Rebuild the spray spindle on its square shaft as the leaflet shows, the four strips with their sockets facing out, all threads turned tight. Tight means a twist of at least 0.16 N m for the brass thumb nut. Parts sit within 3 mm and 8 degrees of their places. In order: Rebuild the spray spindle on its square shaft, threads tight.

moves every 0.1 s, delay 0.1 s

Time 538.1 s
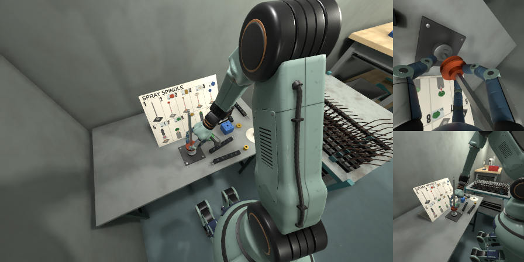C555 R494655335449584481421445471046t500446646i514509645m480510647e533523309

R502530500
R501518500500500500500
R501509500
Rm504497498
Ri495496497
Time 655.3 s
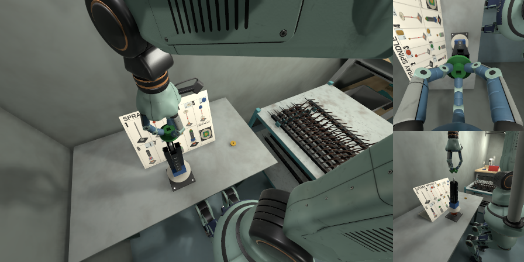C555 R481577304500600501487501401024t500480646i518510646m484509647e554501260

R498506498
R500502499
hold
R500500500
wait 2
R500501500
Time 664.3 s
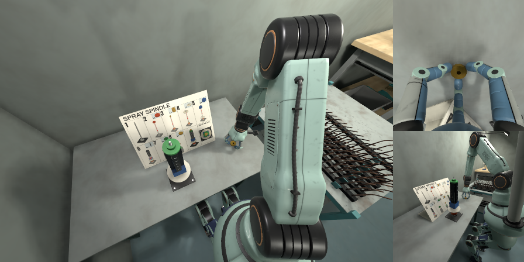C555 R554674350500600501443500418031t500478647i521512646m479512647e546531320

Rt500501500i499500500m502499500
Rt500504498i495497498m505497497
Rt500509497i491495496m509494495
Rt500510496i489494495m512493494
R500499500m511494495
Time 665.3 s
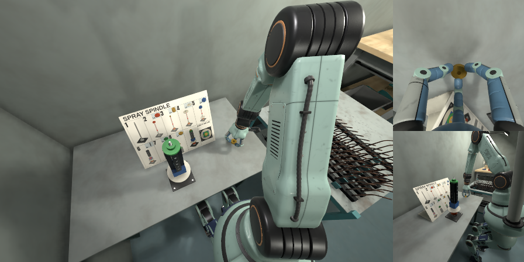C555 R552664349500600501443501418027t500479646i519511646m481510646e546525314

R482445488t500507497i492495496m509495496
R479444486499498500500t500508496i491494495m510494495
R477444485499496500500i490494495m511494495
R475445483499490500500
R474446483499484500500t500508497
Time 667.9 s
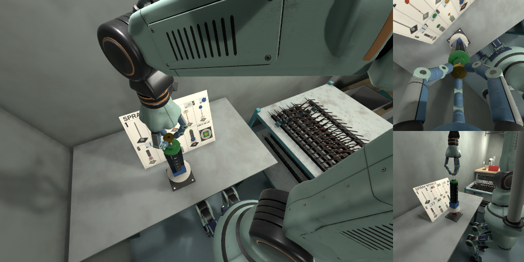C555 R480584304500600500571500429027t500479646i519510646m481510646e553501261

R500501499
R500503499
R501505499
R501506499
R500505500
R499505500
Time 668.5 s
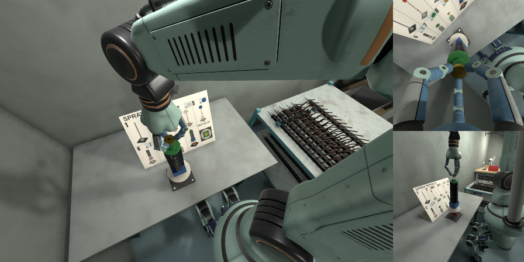C555 R480586303500600500571500429027t500479646i519510646m481510646e553501261

R500505500
R500506500
R500506500
R500505500
R500505500
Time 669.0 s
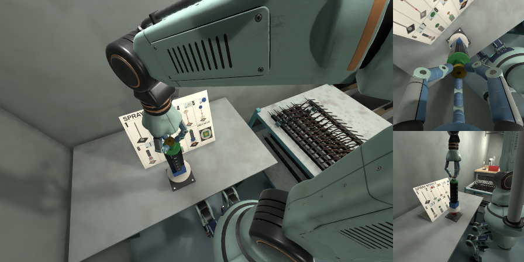C555 R480589303500600500571500429027t500479646i519510646m481510646e552502261

hold
R500499500
hold
hold
hold
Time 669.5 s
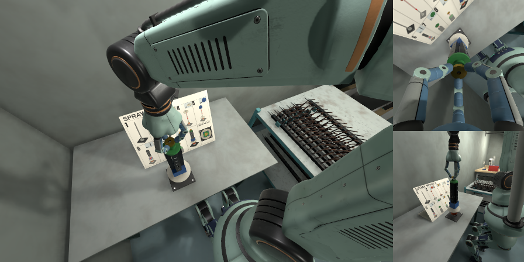C555 R480589303500600500571500429026t500479646i519510646m482510646e552502261

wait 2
R500500500500523500500
R500500500500546500500
R500500500500554501500i489495496m509493496
R500500500500555501500
R501500501500555500500
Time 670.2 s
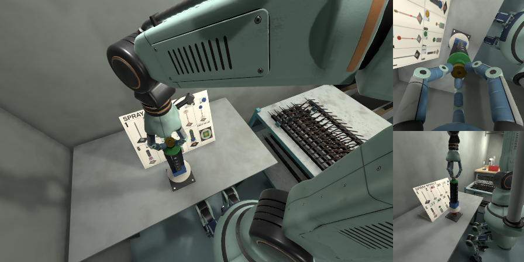C555 R480589303499600500513501401027t500479646i520510646m482510646e552502261

R500501501499555500500
R500501500500555500500
R501500500500554500500
R500500500500554500500
R500501501500555501500
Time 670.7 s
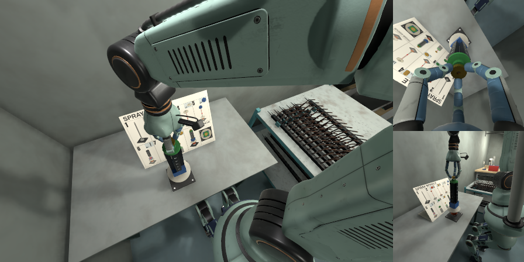C555 R480589303500600500421500439027t500479646i519510646m481510647e552502261

R501501500500554501500
R501500500500555500500
R500501500499555500500
R501501500500555501500
R501500500500554500500
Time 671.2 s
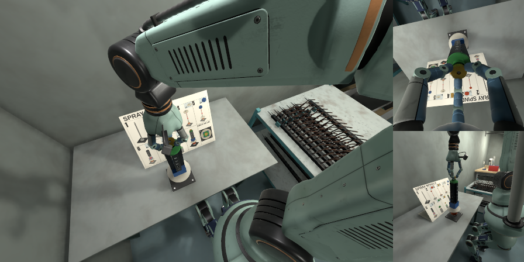C555 R481590303499600500407500537027t500479646i519510646m481510647e552502261

R500501500500554500500
R500501500500555500500
R501500500500555501500
R501501500500555501500
R500501500500554500500
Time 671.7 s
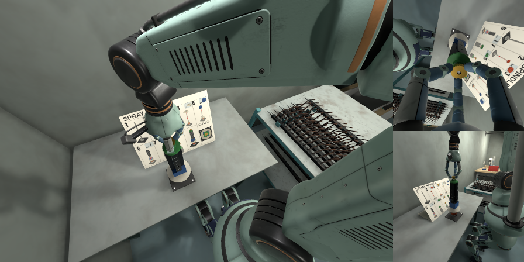C555 R481590303499600500485500599027t500479646i520510647m481510646e552501261

R500500500500554500500
R500501500500555500500
R500501500500555501500
R500500500500554501500
R500501500500555500500
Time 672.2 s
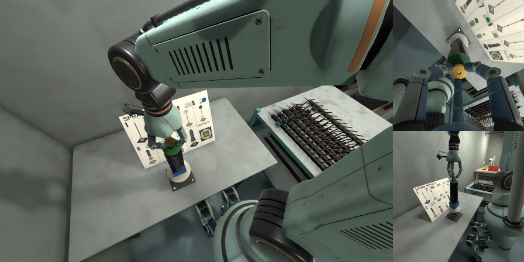C555 R481590303499600500577500563027t500479646i519510647m481510646e552501261

R500501500500555500500
R500500500500555500500
R500501500500550500500
R500501500500532500500
hold
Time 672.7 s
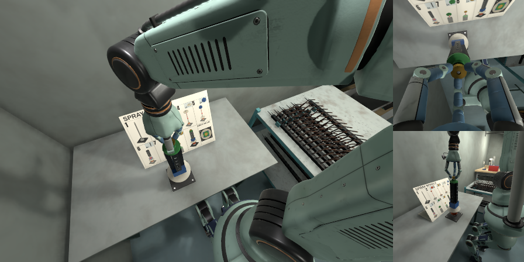C555 R480590303500600500596500472027t500479646i519510646m481510646e552502262

hold
R500500500500500500500
hold
R500501500500496500500t500507497i492496496m507496497
R500501500500478500500t500502499i497499499m502499499
R500501500500459500500t500499500i501500500m499501500
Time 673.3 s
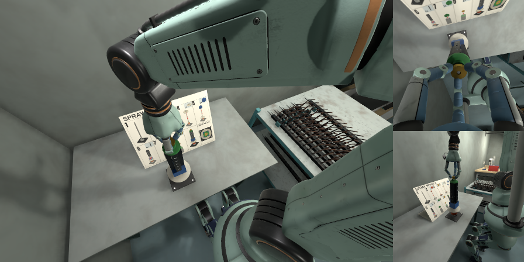C555 R480590303500600500597500475027t500479646i519511646m481509646e552502262

R501501500500450500500t500497500i503501500m498502500
R501500500500449500500t500495500i505501500m496503500
R500500500500449500500
R500500500500449500500
R500500500500449499500t500499500i501501500m499501500
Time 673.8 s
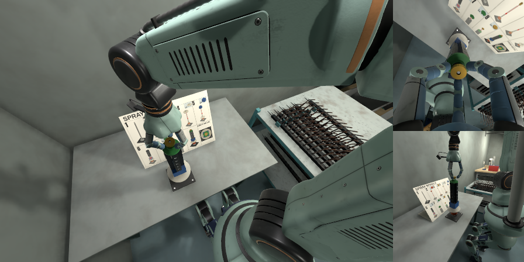C555 R480590303499600500577501564037t500474646i523512646m477512647e552502261

R500500501500448499500i500501500m500501500
R500500501500448500500m500501500
R500500500500449500500
R500500500500448500500
R500500500500448500500
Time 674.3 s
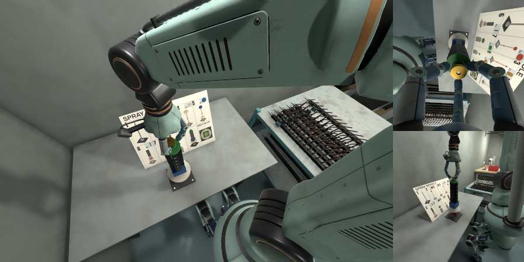C555 R481590303500600500490500600038t500473646i524513647m476513647e552502261

R500500500500449500500
R500500500500448499500
R500500500500448499500
R500500500500449500500
R500500500500449500500
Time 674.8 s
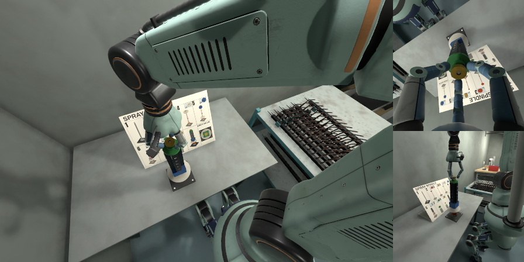C555 R481590303500600500412500547038t500473646i524513647m476513647e552502261

R500500500500448500500
R500500500500448500500
R500500500501448499500
R500500500501449499500
R500500500500449500500
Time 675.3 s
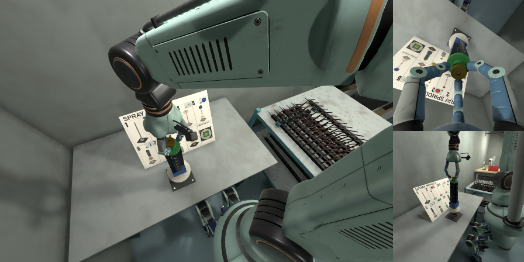C555 R481590303500600500412500452038t500473646i524513647m476513647e552502261

R500500500500449500500
R500500500500449500500
R500500500500448499500
R500500500500448499500
R500500500500448500500
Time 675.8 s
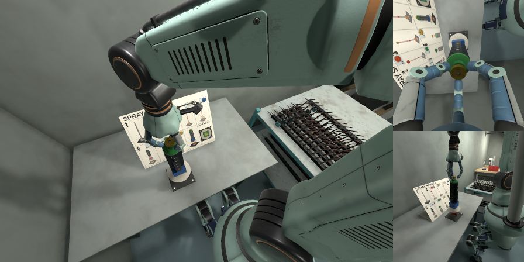C555 R481590303500600500491500400038t500473646i524513647m476513647e552502261

R500500500500449500500
R500500500500449500500
R500500500500452500500
R500500500500470500500
hold
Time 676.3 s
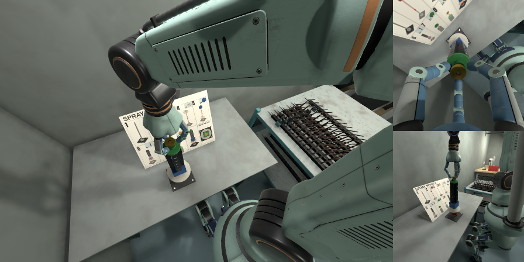C555 R481590303500600500574500432038t500473646i524513647m476513647e552502261

hold
hold
R500500500500502500500t500505500i496498500m505498500
R500500500500505500500
R500500500500511500500t500505500i496498500m505498500
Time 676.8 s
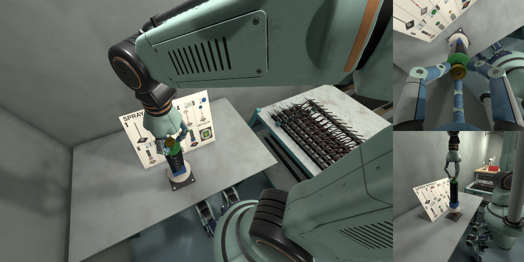C555 R480590303500600500575500433034t500476646i522513647m478513647e552502262

R500500500500520500500t500499500i496498500m505497500
R501500500500534500500t500499500i496498500m500499500
R501500500500547500500t500503499i498499499m502498499
R500500500500552500500t500507498i494497497m507495496
R499500500500553500500t500510496i491495495m511493494
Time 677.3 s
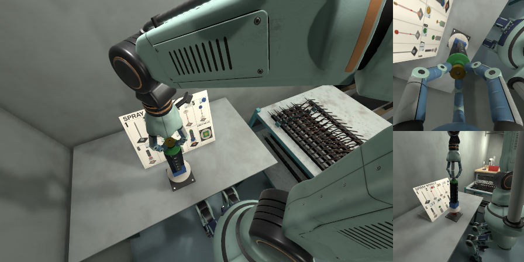C555 R481590303500600500523500403029t500477647i519510647m481512647e552502261

R500500500500554500500i489495495m512491494
R500500500500553500500
R500500500500554500500m510491495
R500500501500554500500
R500500501500554501500
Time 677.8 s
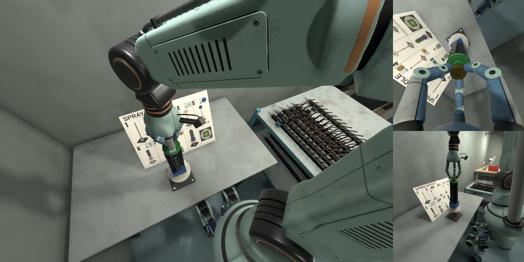C555 R481590303500600500429500429027t500478646i518510646m482513646e552502262

R500500501500553501500
R500500501500554500500
R500500501500554500500
R500500501500554500500
R501500501500554500500i489497495
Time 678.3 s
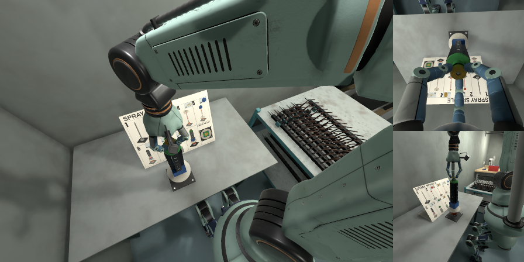C555 R480590303500600500403500524027t500478646i518510646m482512646e552501262

R501500501500553501500
R501500500500553501500
R501500500500553500500
R501500500500554500500
R501500500500554501500
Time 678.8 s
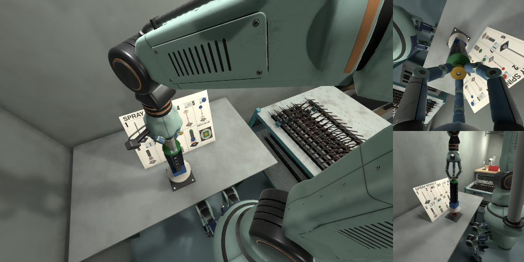C555 R480590303500600500469500595027t500479646i518511646m482512646e552501262

R501500500500554501500
R501500500500554500500
R501500500500553500500
R501500500500554501500
R501500500500554501500
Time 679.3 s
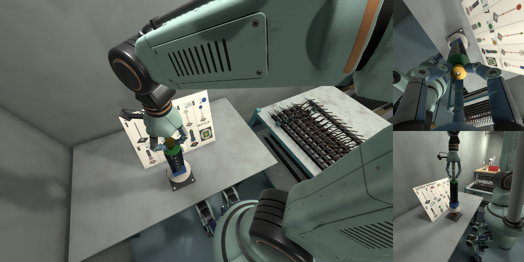C555 R481590303500600500565500576027t500478646i518511646m482512646e552501261

R501500500499553500500
R501500500499553500500
R500500499500554500500
R500500499501551500500
R500500500500531500500
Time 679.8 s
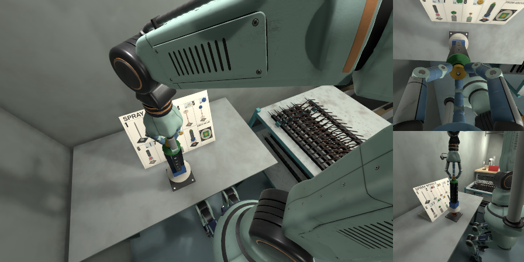C555 R480590303500600500599500486027t500478646i518511646m482512646e552502261

R500499500500511500500
Rt500507498i491497497m509493496
Rt500506499i493498498m507494497
R500500499500496500500t500505498i494498498m505495497
R500500499500478500500t500502499i498499499m502498499
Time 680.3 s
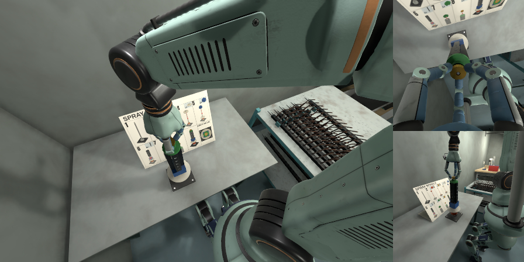C555 R481590303500600500595500468027t500478647i518511646m482512647e552502261

R500500500500459500500t500499500i501500500m499501500
R500500500500450500500t500497500i503501500m498503500
R500500500500449500500t500496500i503501500m497503500
R500500500500448500500
R500500500500448500500m497502500
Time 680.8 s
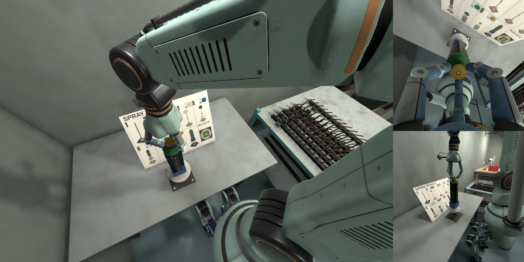C555 R480590303499600500589501547034t500474647i521513646m479513647e552502261

R500500500500448499500i502500500m498501500
R500500500500448499500
R500500500500449500500t500499500i502501500
R500500500500449500500m499499500
R500500500500449500500
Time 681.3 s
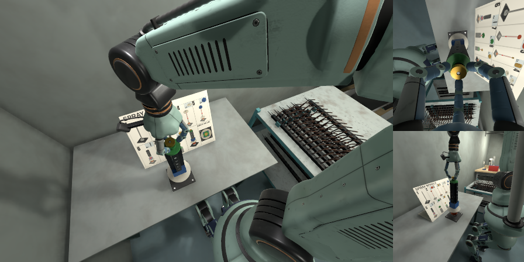C555 R481590303500600500510500599038t500473647i523513646m477514647e552502261

R500500500500448500500
R500500500500449500500
R500500500500449499500
R500500500500448499500
R500500500500449500500
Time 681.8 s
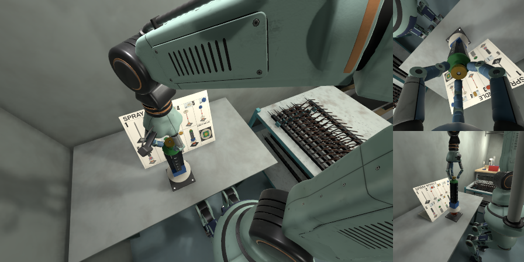C555 R481590303500600500422500563039t500473647i523514646m476513647e552502261

R500500500500449500500
R500500500500448500500
R500500500500448500500
R500500500500449500500
R500500500501449499500
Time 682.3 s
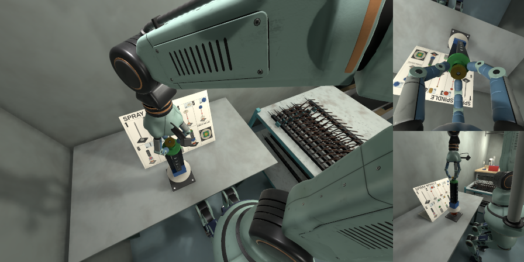C555 R481590303499600500404499471039t500473647i523514646m476513647e552502261

R500500500501449499500
R500500500500448500500
R500500500500448500500
R500500500500448500500
R500500500500448500500
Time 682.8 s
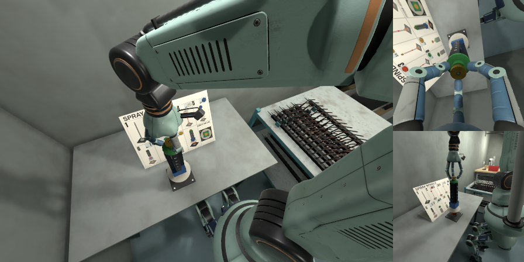C555 R481590303499600500472500404039t500473647i523514646m476513647e552502261

R500500500500449500500
R500500500501448499500
R500500500501448499500
R500500500500453500500
R500500500500471500500
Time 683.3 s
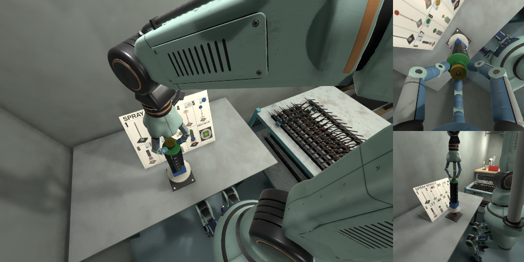C555 R481590303500600500563500423039t500473647i523514646m476513647e552502262

R500500500500490500500
hold
hold
R501500500500502500500t500505500i496497500m505498500
R501500500500505500500
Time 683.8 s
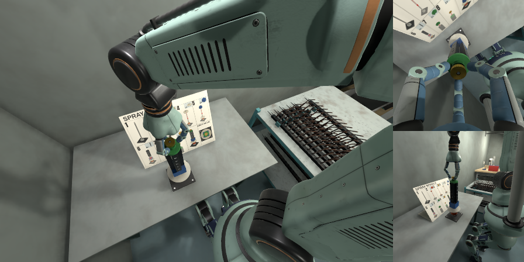C555 R480590303500600500575500434039t500473647i523514646m476513647e552502262

R500500500500511500500t500505500m505498500
R500500500500519500500t500501500i496498500m505497500
R500500500500534500500t500499500i496498500m500499500
R500500500500547501500i496498500
R500500500500553501500t500503499i498499499m504497498
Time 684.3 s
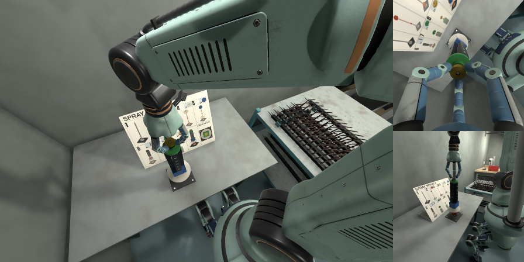C555 R481590303500600500542500409030t500476647i519510647m480512647e552502261

R500500500500554500500t500507498i494497497m509495497
R499500501500553500500t500510497i490495495m513492495
R500500501500553500500t500509497i489495495m512491494
R500500500500554501500
R500500500500553501500m511490494
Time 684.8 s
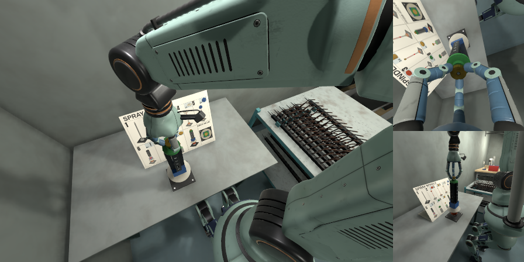C555 R481590303500600501445500417026t500479646i518510646m483512647e552502261

R500500500499553500500
R500500501499554500500
R501500501500554500500
R501500500500553500500
R501500500500554501500
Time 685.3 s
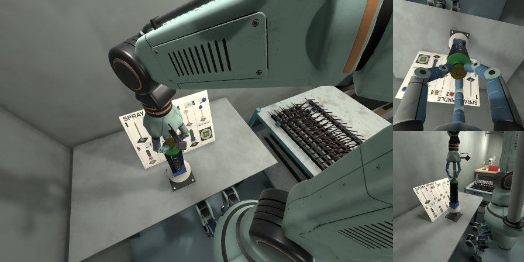C555 R481590303500600500400500503026t500479646i518510646m483512647e552501262

R501500500500554501500
R501500500500553500500
R501500500500553500500
R501500500500554500500
R501500500500554501500
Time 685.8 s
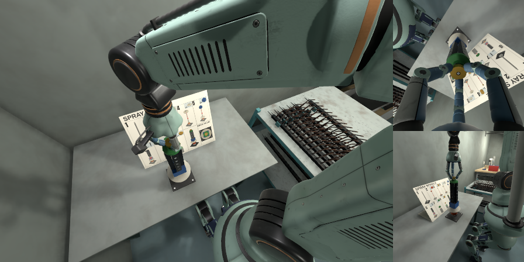C555 R481590303500600500450499586026t500479646i518510646m483512647e552501261

R501500500500554501500
R501500500500554500500i488496494m510490494
R501500500499553500500
R501500500500553501500
R501500500500554500500
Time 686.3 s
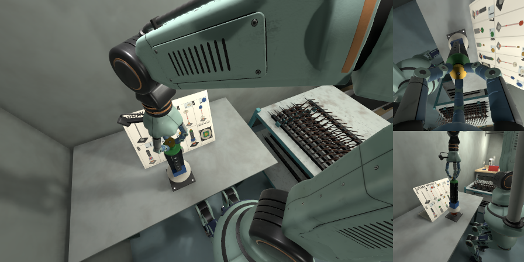C555 R481590303499600500547500588026t500479647i518510646m483511647e552502262

R501500499500554500500
R500500499500553500500
R500500499500553500500
R500500500500553500500
R500500500500550500500
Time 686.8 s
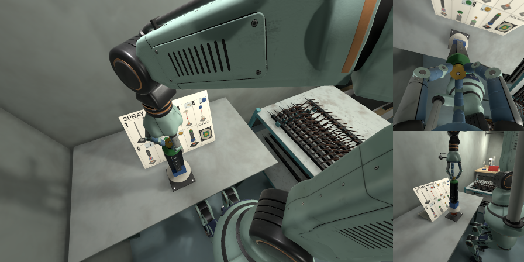C555 R481591303500600500600500506026t500478647i518510646m482511647e551502262

R500500500500531500500
R500500500500511500500
Rt501507497i491497497m509492495
Rt501506497i493498497m508493496
R500500499501496500500t500504498i494499498m506495497
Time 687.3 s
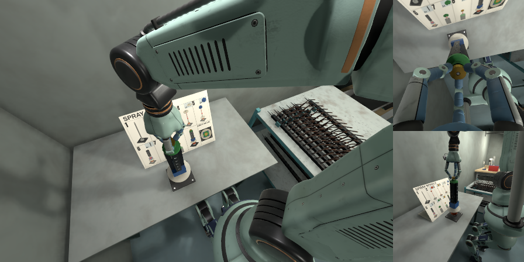C555 R481591303499600500595500468026t500478646i518510646m482511647e551502262

R500500500501478500500t500502499i498499499m502498499
R500500500500459500500t500499500i501500500m499501500
R500500500500450500500t500497500i503501500m498502500
R500500500500448499500t500495500i504502500m496503500
R500500500500449499500
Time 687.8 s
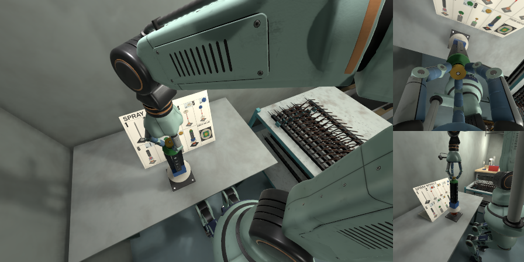C555 R481591303499600500596501529032t500475646i520512646m480512647e552502261

R500500500500448500500t500498500m497502500
R500500500500449500500i502501500
R500500500500449500500m499500500
R500500500500448500500
R500500500500448499500
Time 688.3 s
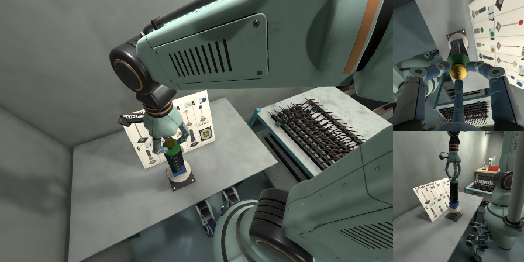C555 R481591303499600500529500596038t500473646i523513646m476514647e552502261

R500500500500449499500
R500500500500448500500
R500500500500449500500
R500500500500449500500
R500500500500449499500
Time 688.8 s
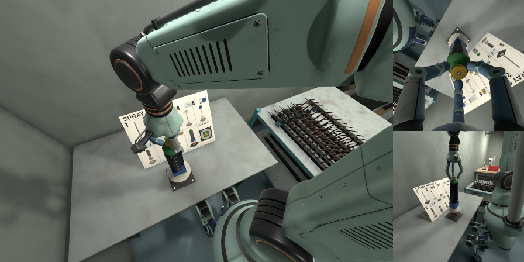C555 R481591303499600500437499577039t500473646i523513646m476514647e552502261

R500500500500448499500
R500500500500448500500
R500500500500449500500
R500500500500449500500
R500500500500449499500
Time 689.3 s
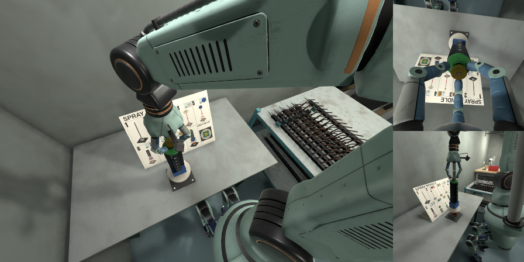C555 R481591303499600500401499490039t500473646i523513646m476514647e552502261

R500500500501449499500
R500500500500448500500
R500500500500448500500
R500500500500448500500
R500500500500449500500
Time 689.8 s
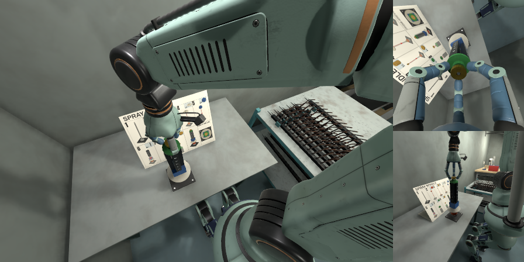C555 R481591303499600500453500411039t500473646i523513646m476514647e552502261

R500500500500449500500
R500500500501448500500
R500500500501449500500
R500500500500449499500
R500500500500453499500
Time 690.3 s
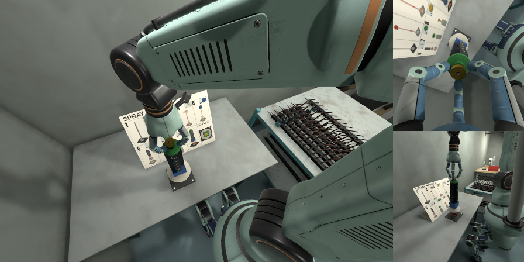C555 R481591303499600500548500412039t500473646i523513646m476514647e552502261

R500500500500471500500
R500500500500489500500
hold
hold
R500500500500502500500t500505500i496498500m505497499
